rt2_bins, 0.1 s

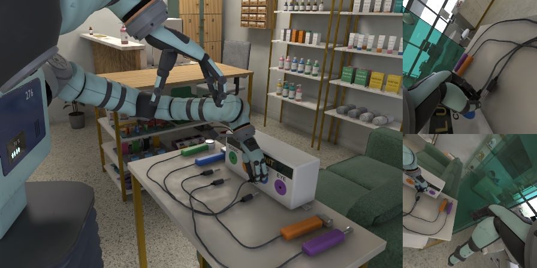R 393 -99 369, 0 0 -100, 100 0 0, 81, tips 13 -10 103, 18 89 104, 3 90 105. L 592 183 55, 13 6 -99, -41 91 0, 14, tips 13 -24 105, 17 -51 106, 3 -50 106. Camera 376 -576 503, 8 92 -38, 100 -8 0

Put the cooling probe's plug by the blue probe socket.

0 128 128 128 128 128 128 0 128 128 128 128 128 128 128 128 128 125 126 128 128 128 132 200 128 128 128 128 128 128 128 128 128
